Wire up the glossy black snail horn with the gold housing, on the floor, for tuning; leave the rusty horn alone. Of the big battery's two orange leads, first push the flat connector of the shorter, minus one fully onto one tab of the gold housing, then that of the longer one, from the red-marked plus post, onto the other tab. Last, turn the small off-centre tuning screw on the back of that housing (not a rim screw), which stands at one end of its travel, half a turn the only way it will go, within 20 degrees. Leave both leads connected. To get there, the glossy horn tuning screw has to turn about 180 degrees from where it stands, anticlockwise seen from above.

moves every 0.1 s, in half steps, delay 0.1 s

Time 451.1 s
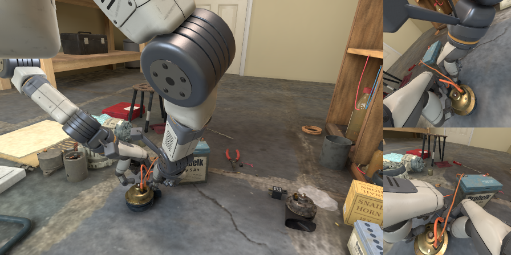C522 R476600387453588511533506594000t511549622i521545624m506544569r490541561l479540556e499506315 L466595384504600504428505431004t518467607i518439608m507457574r490460566l479461560e393519397

Rt504505499 L500500500500468500500
L500500500500480500500
Rt506506499i499495498
Rt505502500i499499500m500500499r500500499 L500500500
Ri500499500l500500499
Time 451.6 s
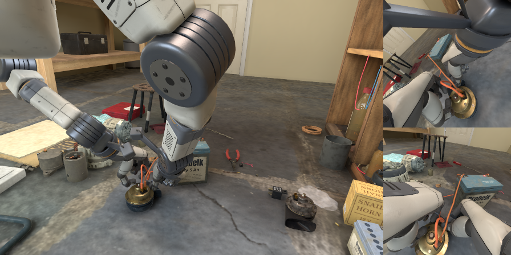C522 R476600387453588511533506594000t509549623i519545624m506544570r490541561l479540556e499506315 L466595384503600504445505417005t518467607i518439608m507457574r490460566l479461560e395520390

hold
Rt506503499i501498499
Rt506506499i501495498l501500500 L500502500
Ri500495498m500499500r500500501 L500506500500498500500
L500510500500494500500
Rl500500501 L500512500500492500500
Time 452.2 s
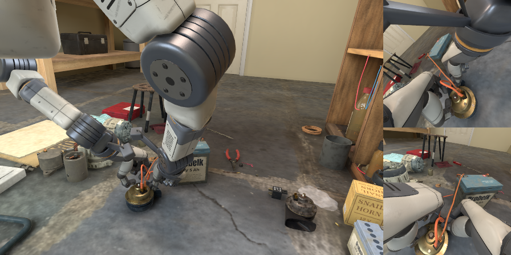C522 R476600387453588511533506594000t510549623i520545624m506545569r490541561l479540555e500506315 L466596384503600504445505417005t518467607i518439608m507457574r490460566l479461560e395520390

Rt506506499i499495498 L500512500500494500500
hold
Ri499495498
hold
Rt507507498
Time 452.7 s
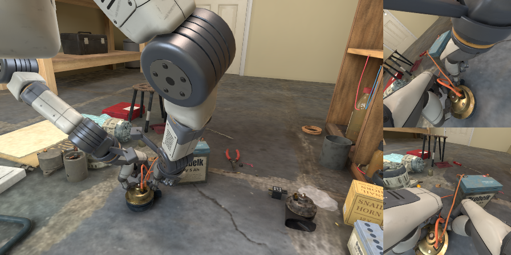C522 R476600387453588511533505594000t509548624i519545624m506546569r490541562l479540556e500506315 L466598384503600504448505415005t518467607i518439608m507457574r490460566l479461560e397520388

Lt500495500i501505500
hold
Li501505500
Li501505500
Lt500504500i500505500
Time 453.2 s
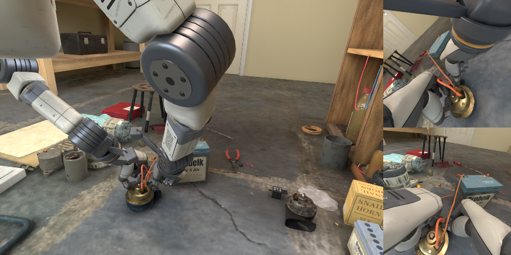C522 R476600387453588511533506594000t508548623i518545624m506544569r490541562l479540556e500506315 L466598384503600504448505415000t518463607i519444608m507457574r490460566l479461560e397520388

Lt500500498i500503498l500500499
Lm500500498r500500499
Lt501496498i501503497m500500497r500500497l500500498
Ll500500498
Lt501496499i501504498m500500497r500500497l500500498
Lm500500497l500499498
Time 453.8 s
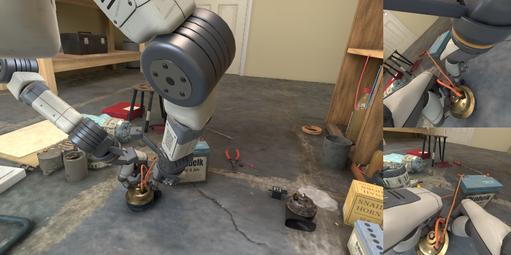C522 R476600387453588511533506594000t508548623i518545624m506544569r490541562l479540556e500506315 L466598384502600504448505415000t518463605i519447607m507457572r490460563l479461558e397520388

Lt500495498i500505497r500499498
Li501506497m500500498r500499498l500499498
L500502500500506500500t500494497i501507496
L500502500500520500500t501493497
L500502500500528500500i502508496
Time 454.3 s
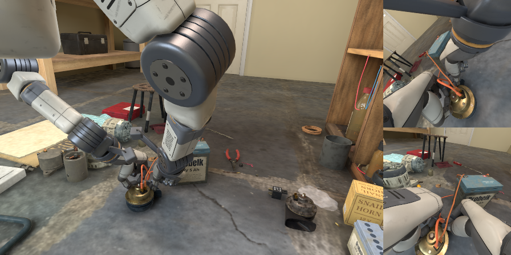C522 R476600387453588511533506594000t508548623i518545624m506544569r490541562l479540556e500506315 L466598384503600504445505417000t518463605i519447607m507456568r490459561l478460555e396520389

L500502500500530500500t501492496i502509495
L500502500500530500500t501491496
L500502500500532500500t501490495i500510494
L499502499500532500500
L499502499501530501500t501489494i501511493e498496538
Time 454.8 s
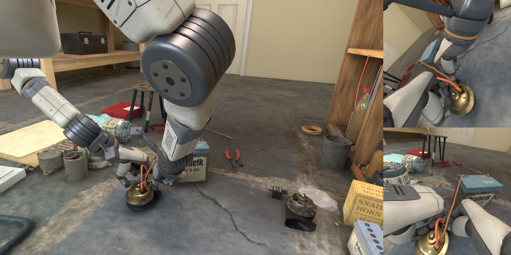C522 R476600387453588511533506594000t508548623i518545624m506544569r490541562l479540556e499506315 L467598384505600503423506436000t518463606i519447608m507456568r490459560l478460555e393519397

L499502501500530503500
L499502501499530501500t501487493i502513492m500500499
L497502500500530500500
L497502500500530500500t501486492i501514491r500500499l500500499
L497504500500530500500
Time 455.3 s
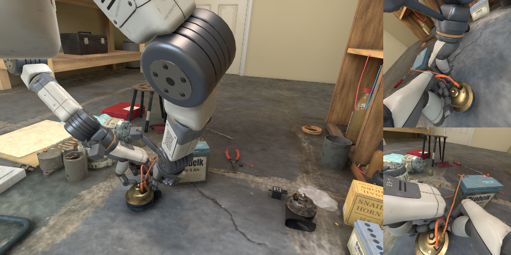C522 R476600387453588511533506594000t508548623i518545624m506544569r490541562l479540556e500506315 L467598384505600502409506460000t518462606i520447608m507456567r490459560l478460555e392517407

L497504500501530501500t502485491i502515490m500499499
L497504500500530503500t502484490i503516489r499499499
L497504500499530501500
L497504503500530500500
L496504501501530501500t502483489i504517488m500500499r500500499l501499499
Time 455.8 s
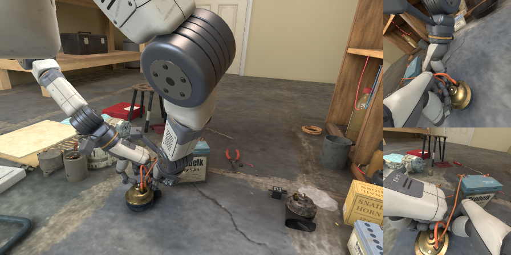C522 R476600387453588511533506594000t508548623i518545624m506544569r490541562l479540556e500506315 L467598384506600500401506487000t518462606i519447608m507456566r490458559l478460554e394515416

L496504501501530501500
L496504501500530500500t502482488i504518487
L496504501500522500500
L496504501500510503500t503480487i505519486m500500499r500499499l500500499
L496504501
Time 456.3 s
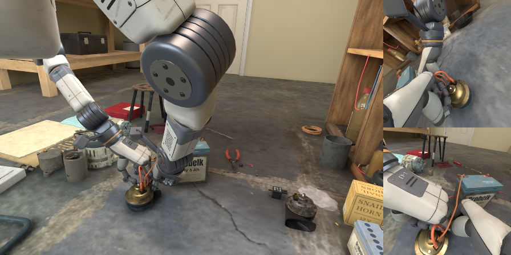C522 R476600387453588511533506594000t508548623i518545624m506544569r490541562l479540556e500506315 L467598384506600499401506511000t518462606i519447608m507456565r490458558l479459553e397513424

Lt503479486i505520485
Lt503479485i505521484r500500499
Lt502482487i504518486r500501500
Lt501491494i502508494m500501504r500502503l500500503
Lt500502499i500496498r500503505l500501503
Lt500505500i499492500m499501509r500501507l501502506
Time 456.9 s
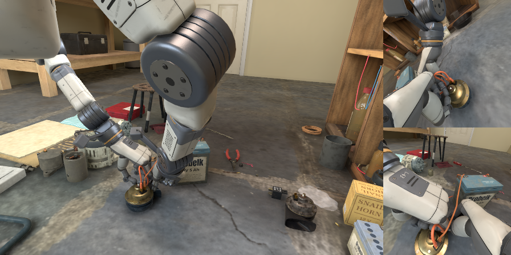C522 R476600387453588511533506594000t508548623i518545624m506544569r490541562l479540556e500506315 L467598384505600499401505512000t518462606i520446608m507456566r490459559l478459553e398512425

Lt499507501i498492500m499500506
Lt499505501i498493501m500500505l501501504
Lr500500502
Li499496500l500500501
hold
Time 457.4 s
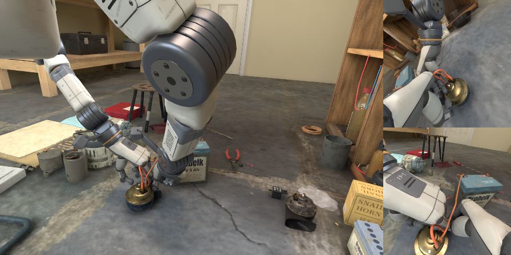C522 R476600387453588511533506594000t508548623i518545624m506544569r490541562l479540556e500506316 L466598384505600499401505512005t517468606i518438607m507457574r490460566l479461559e397512425

hold
Li499498501
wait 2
L506494500501498499500i499499501
L503486500501494499500
L500482500499486499500e492498500
L496482501500480500500
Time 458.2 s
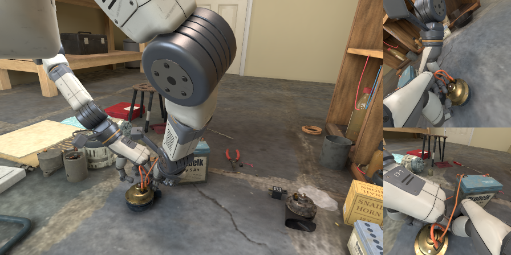C522 R476600387453587511533506594000t508548623i518545624m506544569r490541562l479540556e500506316 L467597384505600500401505509006t517468606i518437608m507457574r490460566l479461560e397512424

L486484503500474500500i499500500
L482484504500468500500
L476486507500466500500i500501500
L469486511500464500500i500502500
L463486514500464500500
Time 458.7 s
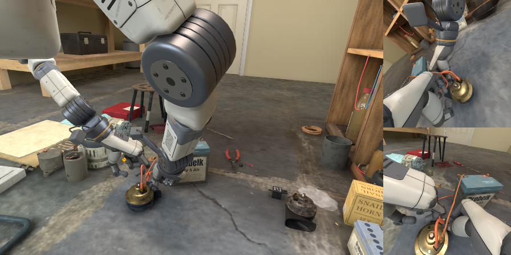C522 R476600387453588511533506594000t508548623i518545624m506544569r490541562l479540556e500506315 L462592386505600501402505481006t517468606i518437608m507457574r490460566l479461560e390512420

L463484514500464500500
L474488511500474500500
L489496505
hold
hold
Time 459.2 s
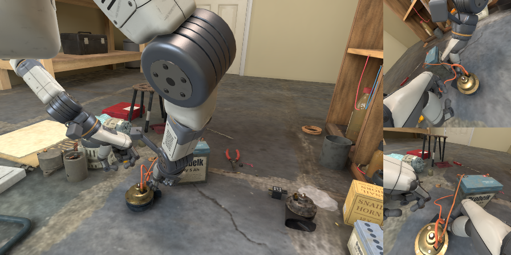C522 R476600387453588511533506594000t508548623i518545624m506544569r490541562l479540556e500506315 L455589389505600502409505460005t517468606i518439608m507457574r490460566l479461560e382510416

L500500500500500500500
hold
L503502497500496500500
L514508492500486500500
L527512488500476500500e523526461
L534514486500472500500
L531514486500472500500
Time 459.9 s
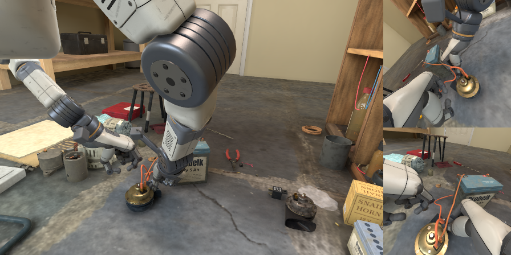C522 R476600387453588511533506594000t508548623i518545624m506544569r490541562l479540556e500506315 L458591387505600502413505450005t517468606i518439608m507457574r490460566l479461560e384513411

L528516489500474500500
L524516493500474500500
L518516493500474500500
L514514495501476499500
L509508497
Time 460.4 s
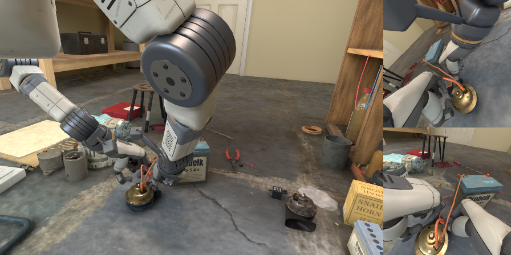C522 R476600387453588511533506594000t508548623i518545624m506544569r490541562l479540556e500506315 L465595384504600503429505430005t517468606i518439608m507457574r490460566l479461560e392519398

L503502500500496500500
hold
hold
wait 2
L500504500
L500508500
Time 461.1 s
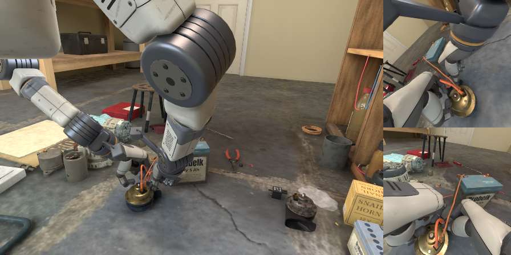C522 R476600387453588511533506594000t508548623i518545624m506544569r490541562l479540556e500506315 L466596384504600504433505426005t517468606i518439608m507457574r490460566l479461560e394520395

L500510500
L500510500
L500506500
hold
hold
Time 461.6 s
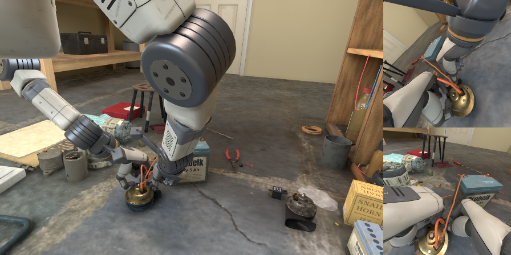C522 R476600387453588511533506594000t508548623i518545624m506544569r490541562l479540556e500506315 L466598384504600504433505426005t517468606i518439608m507457574r490460566l479461560e394520395

hold
hold
hold
L499500499
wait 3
Lt501496500i501506500
hold
Li501506499
Lt500498500i501506499
Lt500498500
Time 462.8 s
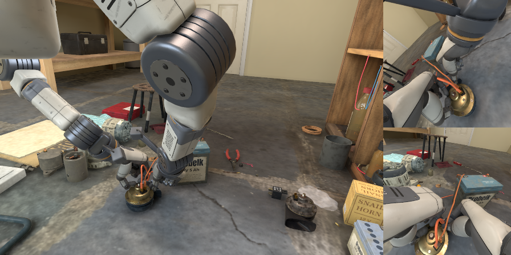C522 R476600387453588511533506594000t508548623i518545624m506544569r490541562l479540556e500506315 L466598384504600504433505426000t518464606i519444608m507457574r490460566l479461560e394520395

Lt500503500i500501500
Lt500499498i500503498m500500499r500500499l500500499
Lm500500498r500500498
Lt500496499i501504498l500499498
Lt500497499i501504498m500500498
Li501505498r500499499
Lt501496498i501506497m500500498r500499499l501500499
Lt501495498r500500498
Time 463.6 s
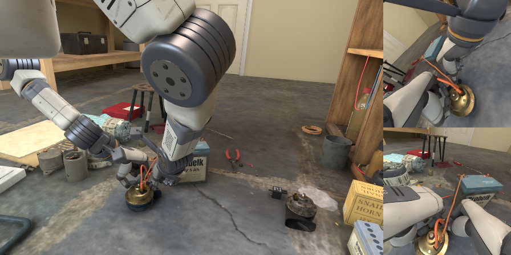C522 R476600387453588511533506594000t508548623i518545624m506544569r490541562l479540556e500506315 L466598384504600504433505426000t518463606i519447608m507457572r490459564l478460557e394520395

L499502499500508500500i501507496
L499502499501520501500t500494497m500500499r500500499l500500499
L499502499501528501500t500493496i501508495
L497502500500532500500i502509495m500500499r500499499
L497502500499532501500t501492496l500500499
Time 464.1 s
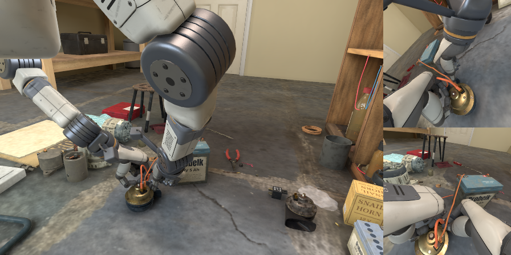C522 R476600387453588511533506594000t508548623i518545624m506544569r490541562l479540556e500506315 L466598384504600504423506437000t518463606i519447608m507457570r490459562l479460556e393519398

L499502499499530501500
L499502499500532500500t501491495i502510494m500499499r500500499e501492541
L499502499500532500500t501490495i503512493
L499502499500532500500t500489494m500500499
L499502499500532500500
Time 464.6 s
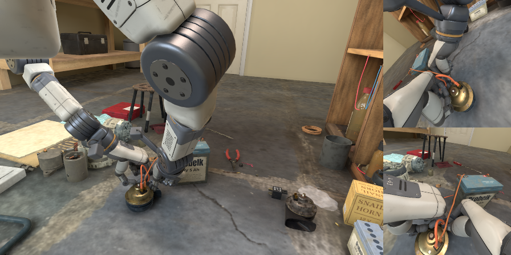C522 R476600387453588511533506594000t508548623i518545624m506544569r490541562l479540556e500506315 L467598384505600502408505462000t519463606i519447608m507456569r490459561l478460555e393517409

L497502500499524501500t500488493i503514491m500500499r500500499l500499499
L497504500499512501500
Lt501487492i503515490m500500499
hold
Lt501486491i503516489m500500499r499499499l501500499
Lt501487492i503514490l501500500
Lt500494496i501506495m499500503r500500502l500500502
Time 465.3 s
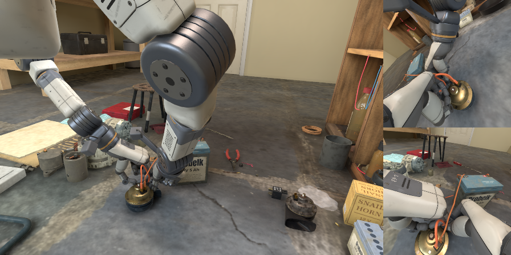C522 R476600387453588511533506594000t508548623i518545624m506544569r490541562l479540556e500506315 L467598384505600501403505475000t519462606i519447608m507456567r490458560l479459554e393516414

Lt499502500i499496499m499500506r500499504l500500503
Lt499505501i499492500m500500503r500501506l500501505
Lt499507501i499492500m500500502r500502504l501502503
Lt500504501i499493500m500500502r500502503l501501503
Li500498500
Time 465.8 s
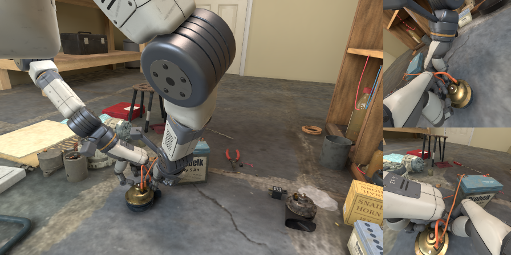C522 R476600387453588511533506594000t508548623i518545624m506544569r490541562l479540556e500506315 L466598384505600501403505476004t517467606i518439608m506456571r490460565l479461559e393516414

Lm500500502
Li500501500
Li500501500m500500501
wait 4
L501500499
hold
hold
hold
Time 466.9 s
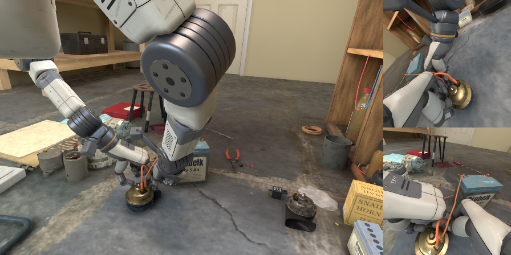C522 R476600387453588511533506594000t508548623i518545624m506544569r490541562l479540556e500506315 L467598384505600501403505476005t518467607i518438608m506457574r490460566l479461560e393516414

L500494500
L500486500500498500500
L496484501500496500500
L489484503500494500500
L480482505500490500500
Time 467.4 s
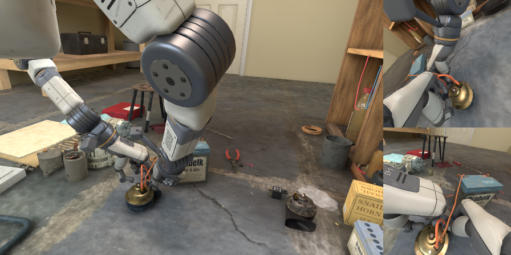C522 R476600387453588511533506594000t508548623i518545624m506544569r490541562l479540556e500506315 L466595384505600501404505474005t518467607i518438608m506457574r490460566l479461560e392515414

L473482509500488500500
L469484511500488500500
L469486511500488500500
L467486512501488501500
L470488512500490500500e480486508
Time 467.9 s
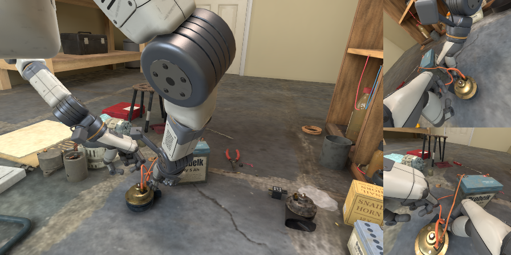C522 R476600387453588511533506594000t508548623i518545624m506544569r490541562l479540556e500506315 L458591387505600502407505463005t518467607i518438608m506457574r490460566l479461560e385512415

L483494508500494500500e491492508
L493498501
hold
hold
L511506495500486500500
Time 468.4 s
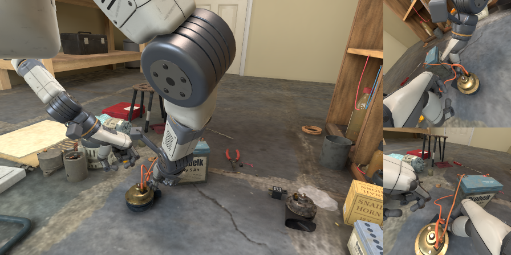C522 R476600387453588511533506594000t508548623i518545624m506544569r490541562l479540556e500506315 L455589389505600502409505459005t518467607i518438608m506457574r490460566l479461560e383510416

L523510489500474500500
L526512486500470500500
L526512489501470499500
L526512489501470499500
L523510489500470500500
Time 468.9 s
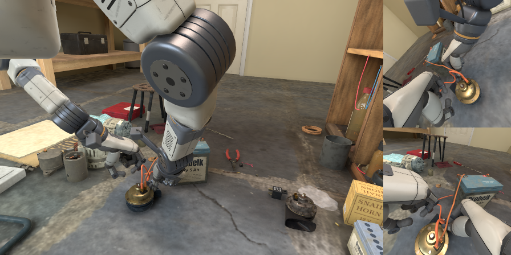C522 R476600387453588511533506594000t508548623i518545624m506544569r490541562l479540556e500506315 L461592386504600503421505439005t518467607i518438608m506457574r490460566l479461560e386515406

L520510492500470500500
L518512493500470500500
L516514496500470500500
L511512497500474500500
L506508497500484500500
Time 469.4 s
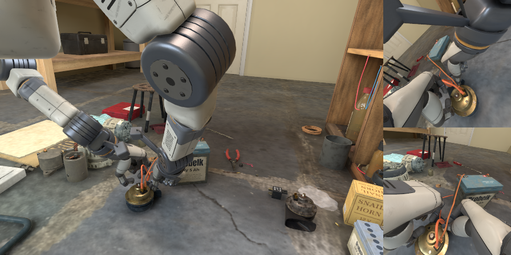C522 R476600387453588511533506594000t508548623i518545624m506544569r490541562l479540556e500506315 L465595384503600504442505419005t518467607i518438608m506457574r490460566l479461560e393520392

hold
hold
L501504501500500500500
L501508501
L500510500
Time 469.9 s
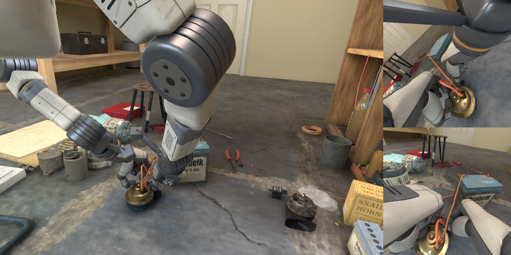C522 R476600387453588511533506594000t508548623i518545624m506544569r490541562l479540556e500506315 L466597384503600504446505416005t518467607i518438608m506457574r490460566l479461560e396520390

L500510500
hold
hold
hold
Lt500496500i501505500
hold
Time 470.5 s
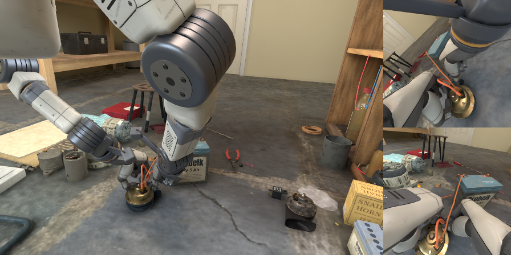C522 R476600387453588511533506594000t508548623i518545624m506544569r490541562l479540556e500506315 L466598384503600504446505416005t518467607i518438608m506457574r490460566l479461560e396520389

Li501505500
Lt500498500i500505500
Li500505500
Lt500503500i500505500
Lt500499498i500503498m500500499r500500499l500500499
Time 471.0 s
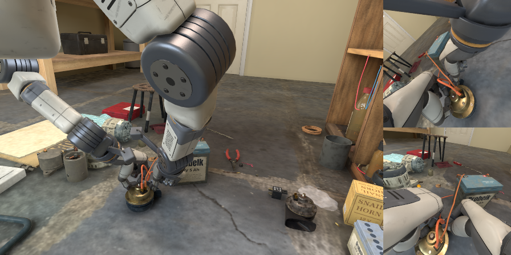C522 R476600387453588511533506594000t508548623i518545624m506544569r490541562l479540556e500506315 L466598384503600504446505416000t518463607i519446608m506456574r490460566l479461560e396520389

Lm500500498r500499498l500500498
Lt501495498i501504498m500500497r500500497l500500497
Li501504498m500500497
Lm500500497r500500497l500500498
Lt501494498i501505497l500499498
Lt501494497i501506496m500500498r500499498
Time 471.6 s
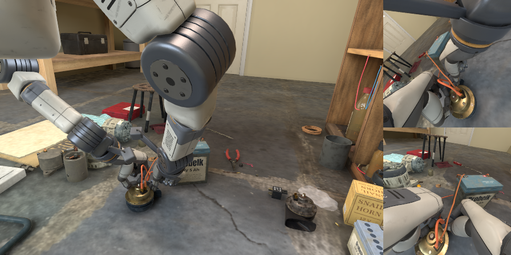C522 R476600387453588511533506594000t508548623i518545624m506544569r490541562l479540556e500506315 L466598384503600504446505416000t518463606i519447608m506456570r490460562l478461556e396520390

L499502499500506500500t501493497i501507496e501500513
L500502500500518500500
L500502500500528500500t501492496i502508495
L500502500500530500500i502509495
L500502500500530500500t500491495i501509494
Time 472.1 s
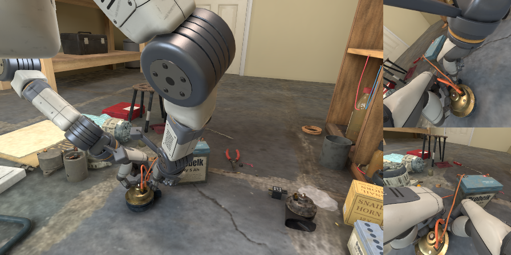C522 R476600387453588511533506594000t508548623i518545624m506544569r490541562l479540556e499506315 L466598384504600504434505425000t518463606i522447608m506456568r490459561l478460555e395520394

L500502500501530501500t501490495
L499502501501530501500t501489494i499510493
L497502503500530500500
L497502503500530500500t502488494i502512493m500500499r500499499l501500499
L499502501501530501500
